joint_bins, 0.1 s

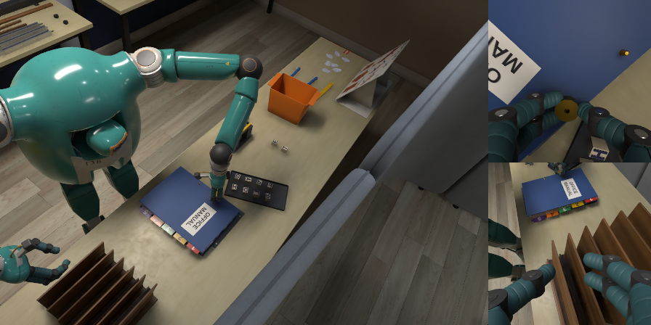R joints 35 61 6 110 108 -98 46, 399 -256 270, 0 68 -73, 100 -5 -4, 29, tips 0 -24 145, 12 23 146, -12 23 146. L joints 92 77 -107 119 -100 55 -152, 380 284 53, 1 0 -100, -81 59 -1, 14, tips 0 15 145, 12 -15 146, -12 -17 146. Torso joints 466. Base. Camera 870 -216 1152, -38 49 -78, 65 75 15

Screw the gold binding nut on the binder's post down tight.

128 128 128 128 128 128 128 59 128 128 128 128 128 128 128 128 128 126 129 131 128 128 129 155 34 128 129 128 128 127 128 128 127 128 128 128 128 128
